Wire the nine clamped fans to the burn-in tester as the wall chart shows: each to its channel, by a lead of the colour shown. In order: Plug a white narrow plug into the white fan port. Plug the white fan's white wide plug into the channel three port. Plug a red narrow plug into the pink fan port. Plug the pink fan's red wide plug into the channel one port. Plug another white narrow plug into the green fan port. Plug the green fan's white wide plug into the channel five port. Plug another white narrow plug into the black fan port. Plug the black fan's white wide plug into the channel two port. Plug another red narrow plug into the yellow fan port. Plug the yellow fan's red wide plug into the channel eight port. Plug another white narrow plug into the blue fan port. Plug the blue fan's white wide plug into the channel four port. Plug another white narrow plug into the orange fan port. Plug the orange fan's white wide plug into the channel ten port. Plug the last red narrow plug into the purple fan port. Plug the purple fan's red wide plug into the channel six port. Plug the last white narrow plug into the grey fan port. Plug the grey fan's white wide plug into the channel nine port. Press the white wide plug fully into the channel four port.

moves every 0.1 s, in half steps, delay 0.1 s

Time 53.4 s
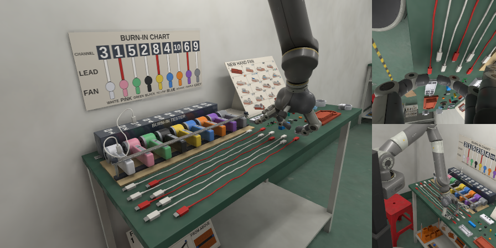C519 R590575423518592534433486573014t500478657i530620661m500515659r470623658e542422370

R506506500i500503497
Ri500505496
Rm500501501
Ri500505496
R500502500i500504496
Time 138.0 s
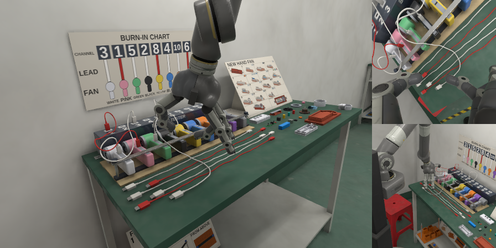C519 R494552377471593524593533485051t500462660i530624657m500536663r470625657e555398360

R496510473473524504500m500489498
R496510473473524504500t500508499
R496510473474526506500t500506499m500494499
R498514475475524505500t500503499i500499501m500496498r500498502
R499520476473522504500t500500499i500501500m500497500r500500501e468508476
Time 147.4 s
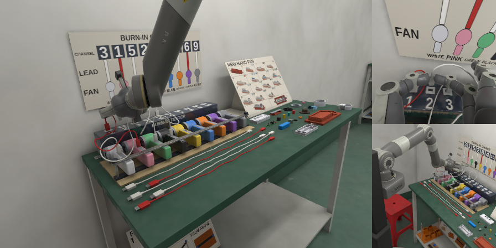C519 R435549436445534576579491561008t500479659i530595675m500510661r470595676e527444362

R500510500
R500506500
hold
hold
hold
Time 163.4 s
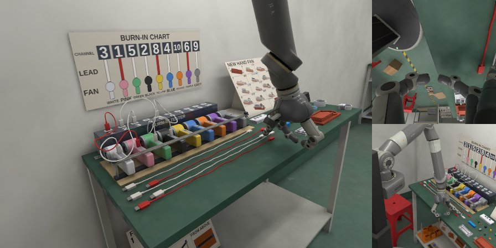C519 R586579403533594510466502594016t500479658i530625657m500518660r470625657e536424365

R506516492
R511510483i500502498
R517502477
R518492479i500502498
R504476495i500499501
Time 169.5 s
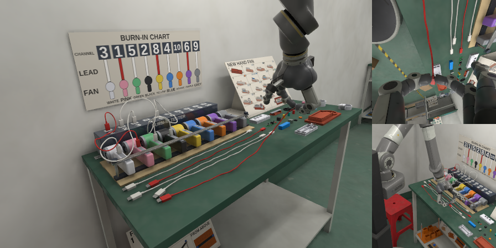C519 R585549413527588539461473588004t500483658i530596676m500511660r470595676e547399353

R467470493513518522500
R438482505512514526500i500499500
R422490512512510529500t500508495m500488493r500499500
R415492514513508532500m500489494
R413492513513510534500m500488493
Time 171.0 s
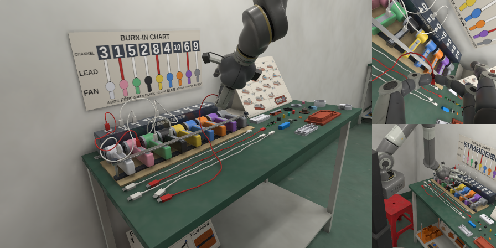C519 R523539421473568568533441573004t500483658i530594676m500511660r470594676e564394364

R440512515504508535500
R449516517503508537500e500552550
R456520518502508535500e504556554
R463522516499508536500
R467524517497508537500
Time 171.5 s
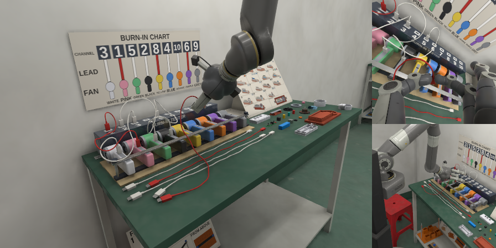C519 R508542425459555573558454568004t500483658i530594676m500511660r470594676e562407376

R469528518496508536500
R472530518496506536500
R472530518496506536500
R473528516497506534500
R476528513497506531500
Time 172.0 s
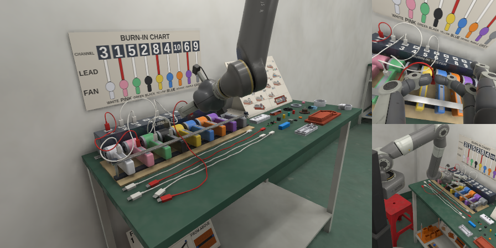C519 R499549430448542574574480564004t500483658i530594676m500511660r470594676e564425388

R480528512498506524500
R488530508499504517500
R492528504499500510500t500508495m500488494
R497524500m500489494
R500520500t500505497i500499500m500494497r500499500
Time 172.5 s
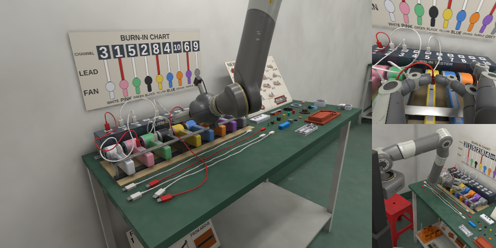C519 R495557433444534576579494561004t500483658i530594676m500511660r470594676e566441395

R500514500
R500508500r500501500
Ri500501500
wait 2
R500502500
R500504500
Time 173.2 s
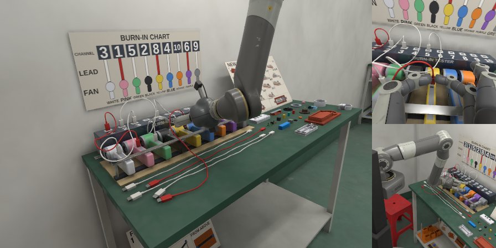C519 R495560433444534575579494561004t500483658i530594676m500511660r470595676e565444396

R500508497
R500510497
R498512499
R500512500
R500508500
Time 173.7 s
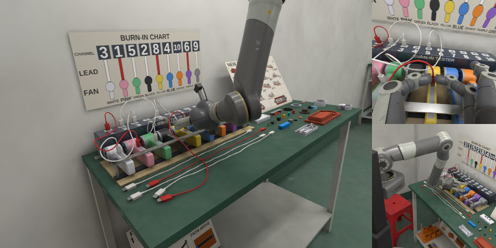C519 R494562432444534575579494561004t500483658i530594676m500511660r470595676e565446396

R500504500
R500504500t500505496m500493496
Rt500506496m500491495
Rt500507496m500490495
Rt500508495m500488493
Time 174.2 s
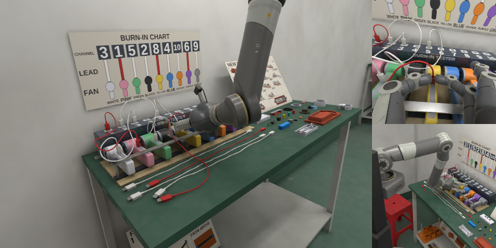C519 R494563432444534575579494561005t500483658i530594676m500511660r470595676e565447396

Rt500510494m500485491
R500502500496502499500t500511493m500483490
R500502500491502495500t500512493
R500500503485500487500t500510494m500485491
R500500503479502482500m500486492r500499500
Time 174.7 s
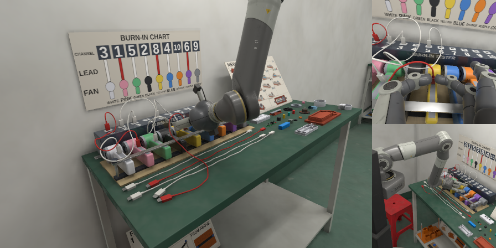C519 R494563433445539574579495561004t500483658i530594676m500511660r470595676e565445395

R502500504474502481500t500508495i500499500m500488493
R500502503473502480500t500507496m500489495
R500504503477502481500t500508495m500488493
R500506503482502484500t500509495i500501500m500486493
R499510502486500491500t500508495m500488493
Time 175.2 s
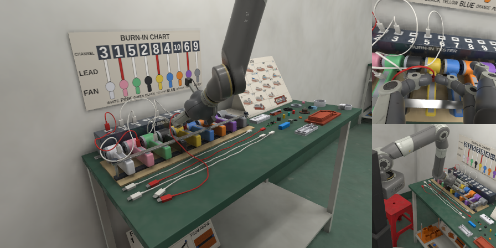C519 R495564433455563564579494561005t500483658i530593676m500512661r470594676e562429389

R502516501t500509495m500486492
R502518501t500510494m500484491r500501500
R502518501t500511494m500483490
Rm500482490
hold
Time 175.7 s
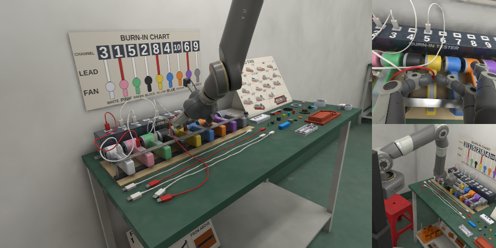C519 R495565433457566561579495561005t500484658i530595676m500512660r470595676e561428388

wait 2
R500508500
R500502500
R500498500
R500496500
R500494500t500510494m500484491
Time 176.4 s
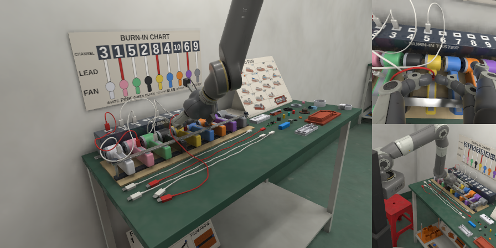C519 R495565433457567561579495561004t500483658i530594676m500511661r470595676e562427388

Rt500507496i500499500m500489494r500499500
Rt500508495m500488493
Rt500509494m500486491
Rt500510494i500501500m500484490r500501500
Rt500511493m500483489
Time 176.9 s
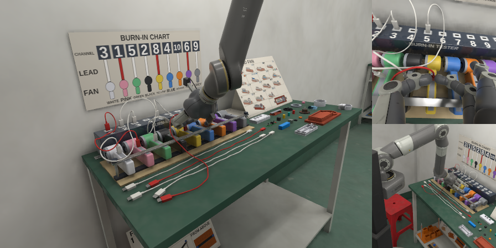C519 R495564433457567561579495561004t500484658i530593677m500511661r470594676e562427388

Rt500506496m500490494
Rt500501500i500499500m500499500r500499500
R501500498t500499500m500501500
Rt500497500m500503500
Rt500495500m500505500
Rt500494500i500510495m500508500r500510495
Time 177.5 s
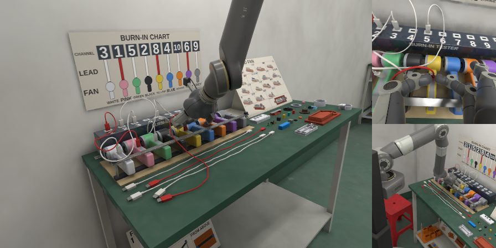C519 R495564433457566561579495561006t500483658i530593677m500512661r470594676e562427388

Rt500497499i500520489m500506499r500520489
hold
Ri500516490m500501499r500516490
R501496496i500512491r500512491
R506490490i500510492r500510492
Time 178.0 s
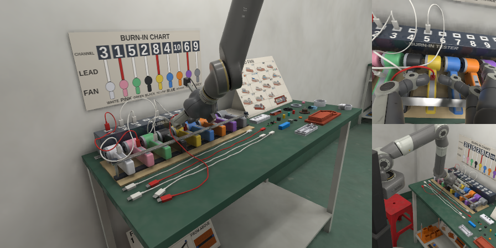C519 R495564433457567561579495561017t500478657i530613666m500519660r470613666e562427388

R513478482i500508494r500507494
R518468476t500498501m500503500
R521462460494504500500t500489501m500511500r500503498
R521460442487510500500t500484503m500517502
R519462427480516502500
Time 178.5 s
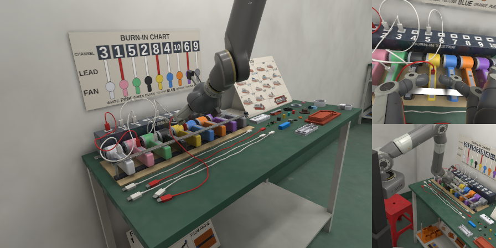C519 R499558427458567560580496560023t500476658i530625657m500522660r470624657e564419385

R519466416475520502500
R514470418472522502500m500503501
R511476422471524504500
R504486433472524505500
R497492442473524504500
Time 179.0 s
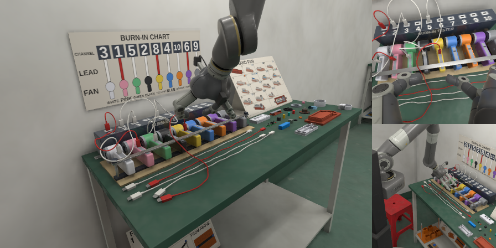C519 R504549405466579551589511544050t500462660i530625657m500536662r470625657e565403374

R490500453475526505500
R484504460476528506500
R483508465476528506500
R484508466476528506500
R484508466478528505500e491502495
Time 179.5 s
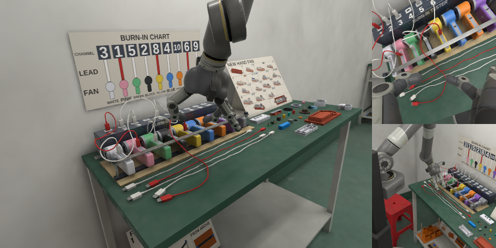C519 R501549392472588539596523515051t500462660i530625657m500536663r470625657e563399369

R484508466478528505500e491504498
R483510467476528506500
R483510465478528508500
R484508466478528508500
R484508466476528506500t500502498m500497498
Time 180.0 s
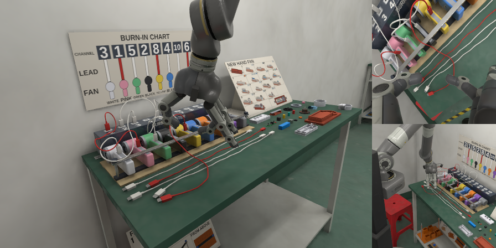C519 R497552382476593527594529483051t500462660i530625657m500536663r470625657e560400368

R485508469476528506500t500512497m500489497
R485508469478528508500t500512498m500488498
R486510467478528508500m500490499
R486510464476528506500t500508499
R486512467478526505500t500502500m500499500e503518518
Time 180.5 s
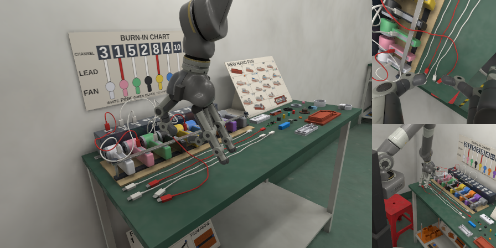C519 R492554373475596513583528451029t500472658i530625657m500525660r470625657e559402369

R486514467479526506500t500501499i500499501m500497499r500499501e500520518
R487522468478526505500t500498500i500500499m500498500r500499500e494526519
R486532470478526505500t500499499i500500499m500497499e490532521
R486544470476524503500t500504498i500498502m500492497r500498502e486544525
R488550471476522503500t500501500i500503497m500499500r500503497e484550528
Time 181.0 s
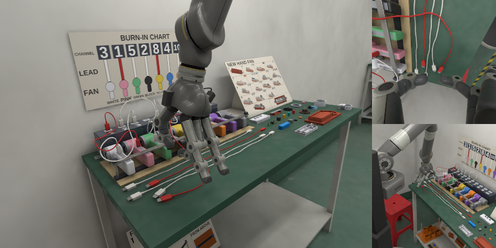C519 R488560363472596499565518426024t500474658i530622660m500522660r470621660e558409374

R489554473477522502500t500504499i500502498m500495498r500502498e485556530
R491556474479520500500t500499501i500504496m500502502r500504496e488562529
R493546481483514501500t500501501i500505496m500502502r500505496e492552525
R495528488489510501500i500505496r500503497e497532516
R498514493494506500500i500505496r500505496e499516507
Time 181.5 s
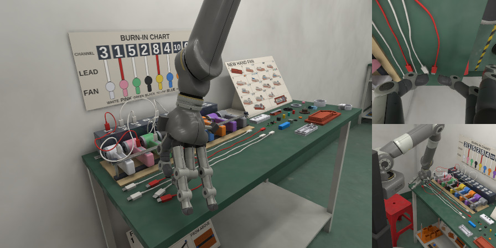C519 R485574356470594485549502413019t500476657i530621661m500519659r470620661e554424382

Ri500501499m500501500r500502498e499506502
Re500500500
Re500498500
Re500500500
Re500500500
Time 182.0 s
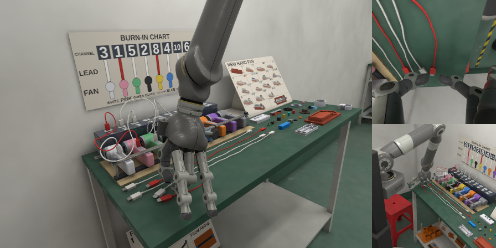C519 R485576355469594484547500412020t500477658i530624657m500520660r470624657e554426383

Re500500500
R500500500
R500504500
R500510500
R502518501500498500500
R503526503
R503526503500498497500
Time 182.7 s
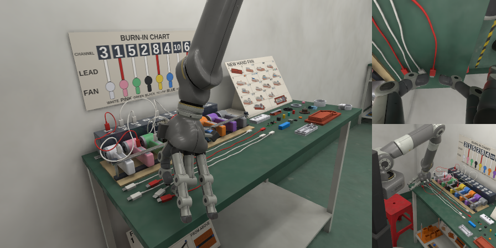C519 R485578355469594484548500412020t500477658i530624657m500520660r470624657e553428382

R500522500
R500518503500498500500
R500514500
R500508500
R500506500
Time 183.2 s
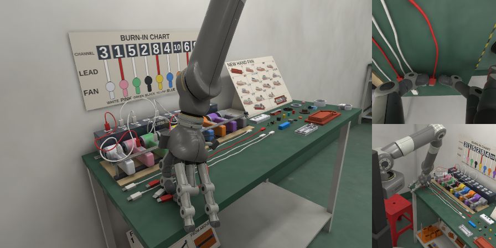C519 R485584355471594483549500413019t500477658i530624657m500520660r470624657e551433384

hold
hold
Rt500504501m500496501
hold
Rm500495501
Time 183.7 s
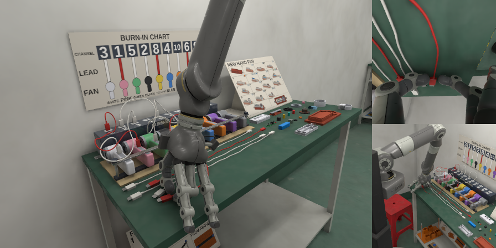C519 R485584355471594483549500413016t500479657i530624657m500519660r470624657e551433383

Rt500503500m500495500
Rt500503500m500495500
Rm500495500
Rt500499500m500499500
Rt500501499i500497502m500496498r500496503
Rt500502499i500493506m500494497r500493506
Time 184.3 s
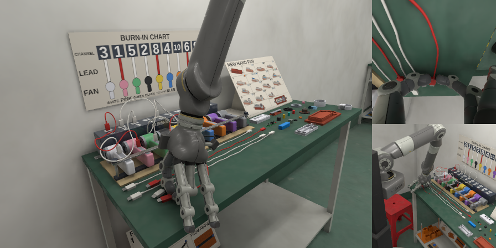C519 R485584355471594483549500413009t500482657i530624657m500514660r470624657e551433383

Ri500493506r500492506
Ri500492506r500492506
R500500500t500503499i500492506r500492506
R500496500i500492506r500492505
R500490500t500502499i500492505m500495498r500492505
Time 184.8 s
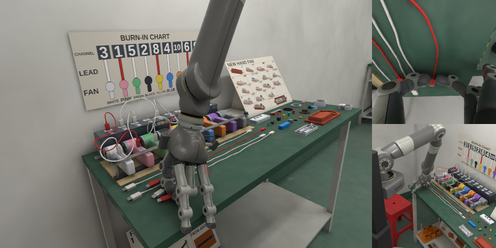C519 R485584355471594483549500413009t500481657i530614665m500514660r470614665e551433384

R500482500t500501500i500492505m500498499r500492505
R500476500i500497502
R501478498r500500501
R500482497t500502499i500502498m500497499r500503498
R500488500i500502498r500504497
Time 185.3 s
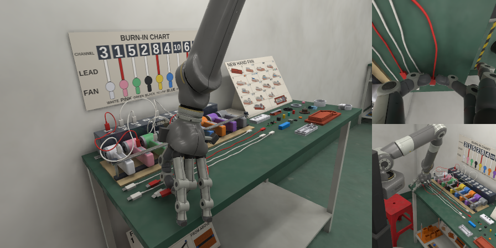C519 R485580355471594483549500413009t500481658i530607671m500513660r470605671e554430385

Ri500503498r500503498
Rr500503498
hold
hold
R498488506504498501500t500503499m500496499
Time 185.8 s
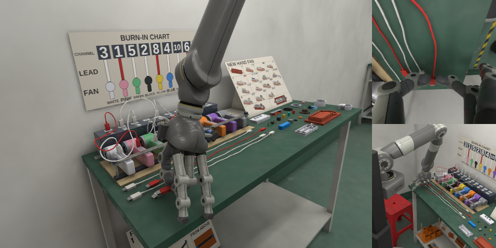C519 R485578355471594483549500413008t500481658i530610668m500513660r470610668e555429385

R497472513510494503500t500504498i500496502m500494497r500496503
R493448523516488506500t500505498i500494504r500492505
R491428532522482505500i500492504m500493497r500492505e511428465
R490418539526480506500i500492504r500493504e516422459
R489416541528480508500i500494503m500492496r500494503e517424455
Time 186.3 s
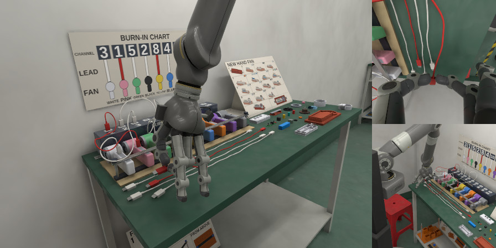C519 R484565362468594493558514420008t500482658i530603672m500513661r470603673e555417378

R489416541528480508500t500506497i500494503m500491495e523430457
R491418542529480506500t500507497m500489494r500496502e528438461
R496426549530480505500t500508496i500496502m500488493r500496501e527446465
R497434553529480503500t500509495m500486492r500497501e526456469
R499444560528482500500m500485491
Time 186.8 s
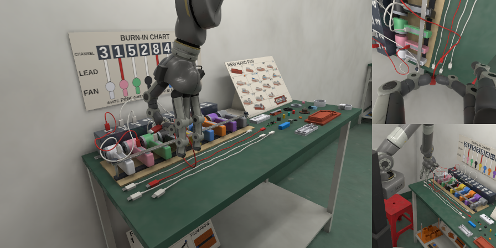C519 R481543374461591512571538440008t500482658i530596676m500513661r470596676e562398367

R504452566530482499500
R507460572531482497500
R512468578531484495500
R516476584532486493500
R517484588533488492500
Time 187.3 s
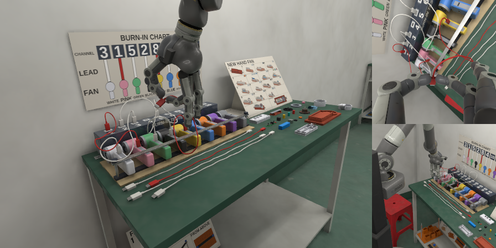C519 R483531395460586531580549466008t500482658i530595676m500513661r470595676e567391361

R520490591532488490500e509510521
R522492592532488490500
R523492593535488490500
R522492592535488490500
R522494592533488489500
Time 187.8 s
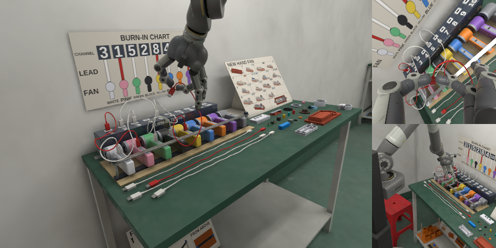C519 R489528421463577552588548492008t500482658i530595676m500513661r470595676e569393366

R522494595535486490500
R522494592533486492500
R522496589532486490500
R518502584532486490500
R515510581532486490500
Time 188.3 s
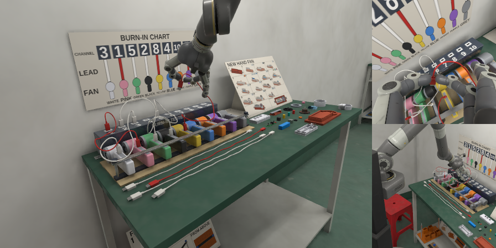C519 R495526447462562569591536518008t500482658i530595676m500513661r470595676e571400375

R512518576530484489500
R509524573529482488500
R507530566529480488500
R504536561529480488500
R501544558527480486500
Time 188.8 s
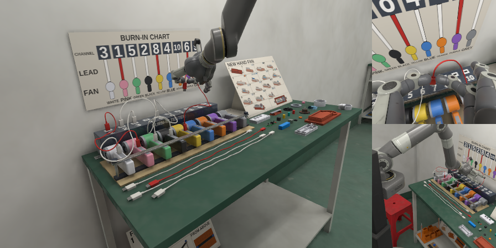C519 R497532467456546577589517542008t500482658i530595676m500513661r470595676e571414386

R499546554526478485500
R498546548522480487500
R499544544520482488500
R498540530515486492500
R499536520510492495500
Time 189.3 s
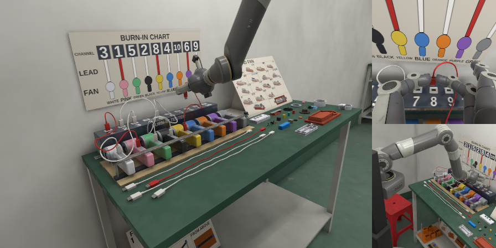C519 R497544481447536577581495559008t500482658i530595676m500513661r470595676e571432395

R499530510505496497500
R502526501m500486492r500499501
R501518498t500506497i500499500m500491495
R500510500t500505497m500493496
R498506499
